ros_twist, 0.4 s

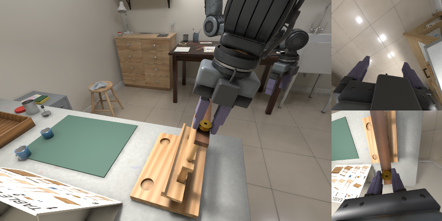R 583 -217 299, -17 -16 -97, 66 72 -23, 27. L 443 337 169, 0 0 -100, 0 -100 0, 94. Base. Camera 776 -413 513, -73 39 -56, 49 87 -4

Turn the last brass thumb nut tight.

right_twist: {linear: {x: 0.000, y: 0.001, z: 0.000}, angular: {x: 0.00, y: 0.01, z: 0.04}}
right_gripper: {position: 0.042}
left_twist: {linear: {x: 0.000, y: 0.000, z: 0.000}, angular: {x: 0.00, y: 0.00, z: 0.00}}
left_gripper: {position: 0.094}
cmd_vel: {linear: {x: 0.000, y: 0.000}, angular: {z: 0.000}}
